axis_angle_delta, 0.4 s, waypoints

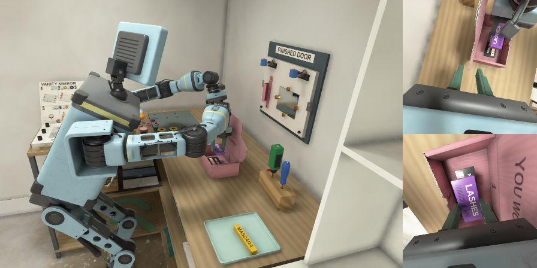R 577 6 930, 0 0 -100, 100 9 0, 44. L 630 187 1040, 19 -46 -87, -98 -13 -15, 29. Base. Camera 237 -1100 1549, 20 88 -43, 98 -20 4

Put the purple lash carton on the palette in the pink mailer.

right position: -0.1 0.9 -2.7; rotation: 0.96 -0.02 0.27 0.1; gripper: 4.1
left position: 0.0 0.0 0.0
base: 0.0 0.0 0.0
